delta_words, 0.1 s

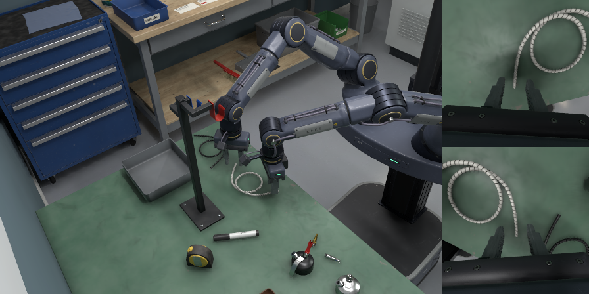R -49 1010 1048, 0 100 0, -97 0 26, 38. L 71 1011 926, 0 100 0, -20 0 98, 35. Camera 1897, -6 67 74, 100 9 0

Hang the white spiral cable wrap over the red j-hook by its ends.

R down 6 L down 6
